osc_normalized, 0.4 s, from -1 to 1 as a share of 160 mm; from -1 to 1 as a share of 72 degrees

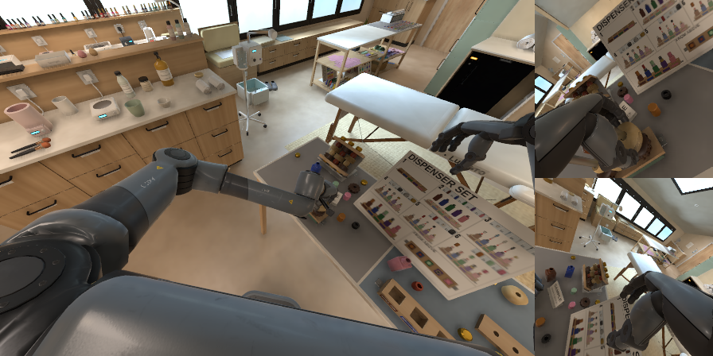R 520 -391 1246, 0 1 -100, 100 9 0, 62, tips 17 7 124, 27 85 125, 6 86 125, -16 86 121. L 499 -140 969, -1 -1 -100, -74 67 0, 46, tips 17 -14 123, 26 -76 125, 6 -77 125, -15 -70 121. Base. Camera 124 12 1579, 60 10 -79, 17 -99 0

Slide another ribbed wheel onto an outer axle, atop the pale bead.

[0.000, 0.000, 0.000, 0.000, 0.000, 0.000, -0.29, 0.000, 0.000, 0.000, 0.000, 0.000, 0.000, 0.000, 0.000, 0.000, 0.000, 0.000, 0.000, 0.003, 0.000, -0.011, 0.000, 0.000, 0.000, 0.35, 0.000, 0.000, 0.000, 0.000, 0.000, 0.000, 0.000, 0.000, 0.000, 0.000, 0.000, 0.000, 0.000, 0.000, 0.000]
